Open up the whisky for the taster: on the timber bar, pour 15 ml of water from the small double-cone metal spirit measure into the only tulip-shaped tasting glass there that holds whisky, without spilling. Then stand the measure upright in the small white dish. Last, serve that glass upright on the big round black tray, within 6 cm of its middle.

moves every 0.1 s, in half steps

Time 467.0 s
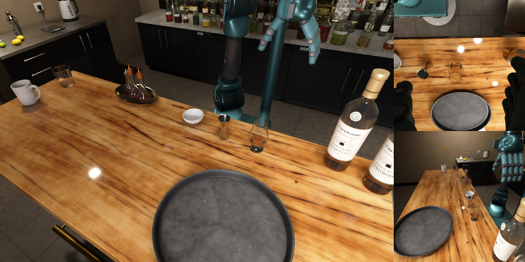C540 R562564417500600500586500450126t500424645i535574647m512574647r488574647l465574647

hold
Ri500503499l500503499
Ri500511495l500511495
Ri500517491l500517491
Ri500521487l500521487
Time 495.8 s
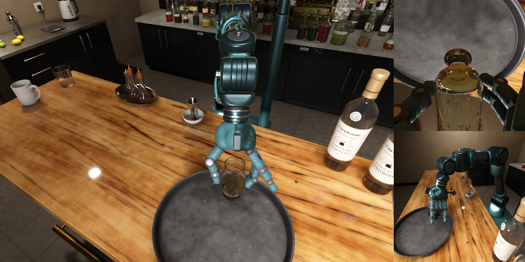C540 R516613339496591458600500490056t500460644i535589640m512534647r488534647l465589640

R456520415499508501500
R467538432499506501500
R481552461
R491556484
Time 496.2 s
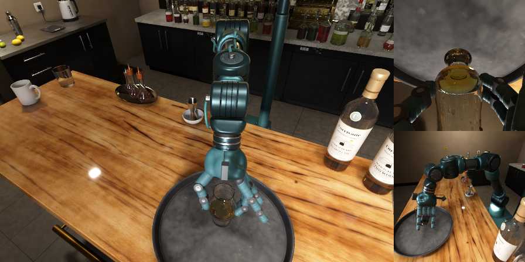C540 R510621327494591458599500487056t500460644i535589640m512534647r488534647l465589640

R499546499
R500534500
R501522501
R501516501
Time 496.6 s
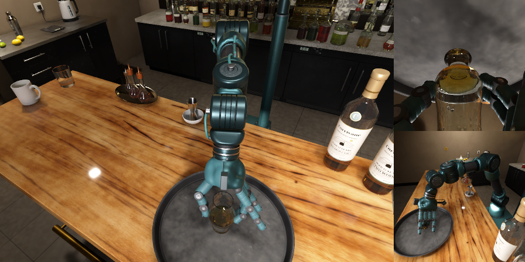C540 R510627327494590458599500487056t500460644i535589640m512534647r488534647l465589640

hold
hold
hold
hold
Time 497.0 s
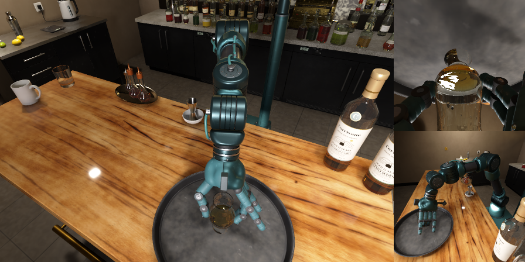C540 R510628327494590458599500487056t500460644i535589640m512534647r488534647l465589640

hold
hold
Rt500509499m500492499r500493499
Rt500501500m500499500r500499500
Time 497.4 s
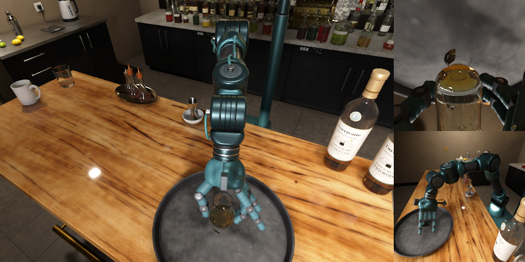C540 R510628327494590458599500487057t500459644i535589640m512535647r488534647l465589640

Rt500499500m500501500r500501500
hold
Rt500499500m500501500r500501500
Rm500501500r500501500
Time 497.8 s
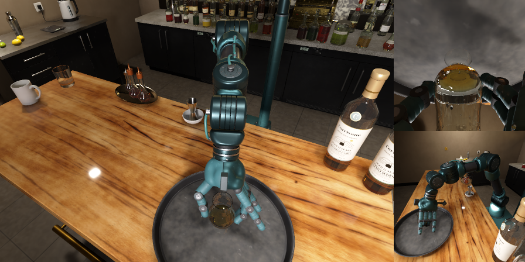C540 R510628327494590458599500487060t500457644i535589640m512536647r488536647l465589640

Rt500496500m500504500r500505500
Rt500492500i500506495m500509500r500510500l500506495
Rt500488500i500510492m500512500r500512500l500510493
Rt500492500i500511492l500511492
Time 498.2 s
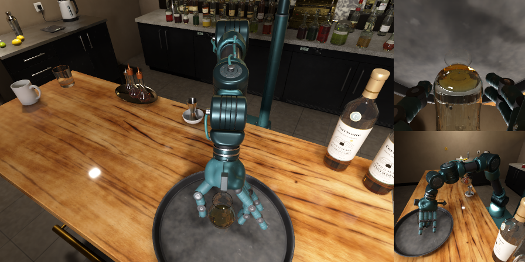C540 R510628327494590458599500487077t500450644i535595635m512546647r488546647l465595635

Rt500497500i500508493l500508493
Ri500505496l500505496
Rl500503497
Ri500504496
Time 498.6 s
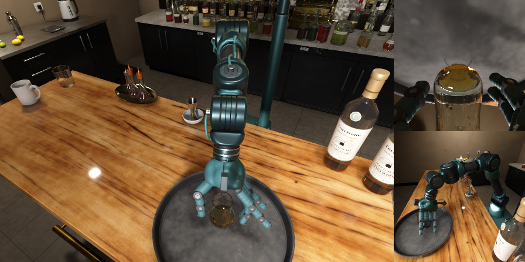C540 R510628327494590458599500487081t500449644i535601631m512549647r488549647l465600632

Ri500502498
Rl500504496
Ri500503497l500504496
Rt500498500m500502500r500502500
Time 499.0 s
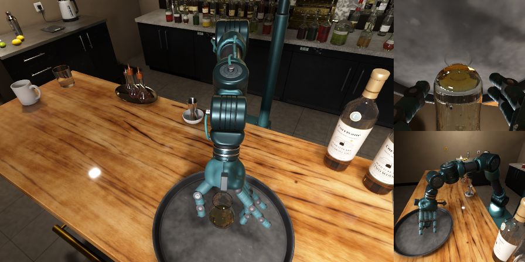C540 R510628327494590458599500487081t500449644i535600631m512549647r488549647l465600632

R502490504t500495500m500505500r500505500
R502474513r500505500
R504450522
R505430534
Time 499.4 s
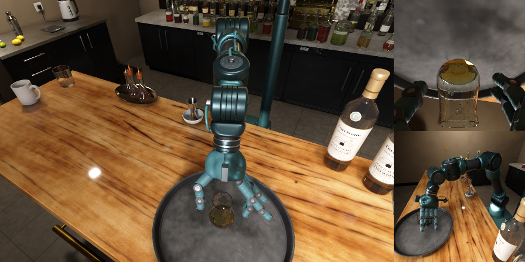C540 R511623329494590458599500487089t500445645i535600631m512553647r488553647l465600632

R506414541
R507408544
R506410541
R506416538
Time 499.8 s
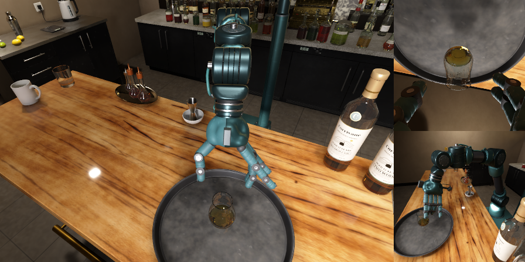C540 R512606337494590457599500487090t500445645i535600631m512553647r488554647l465600632

R503438530
R503458521
R500480508
hold
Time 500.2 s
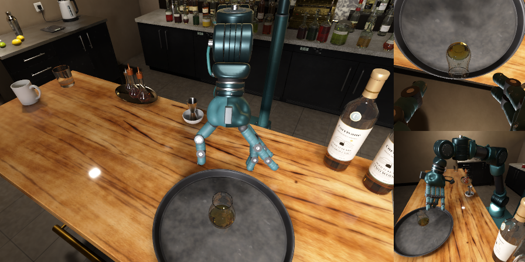C540 R513596342494590458599500487090t500445644i535600631m512553647r488554647l465600632

R500500500
hold
hold
hold
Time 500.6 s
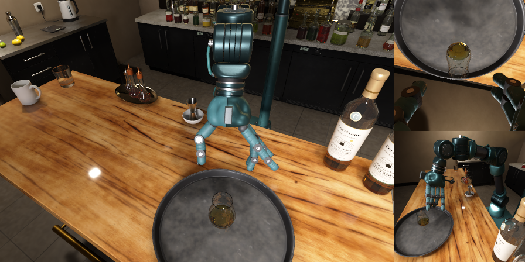C540 R513596342494590458599500487090t500445644i535600631m512553647r488554647l465600632

hold
hold
hold
hold
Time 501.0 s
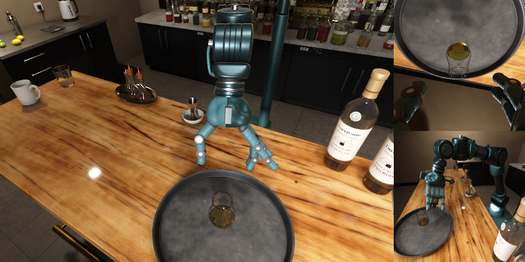C540 R513596342494590458599500487090t500445644i535600631m512553647r488554647l465600632

hold
hold
hold
hold
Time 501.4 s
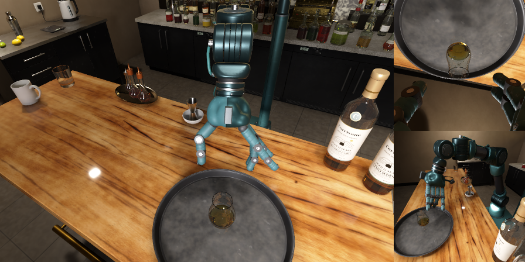C540 R513596342494590458599500487090t500445644i535600631m512553647r488554647l465600632

hold
hold
hold
hold
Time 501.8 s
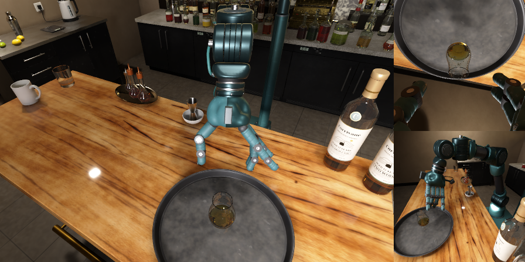C540 R513596342494590458599500487090t500445644i535600631m512553647r488554647l465600632

done
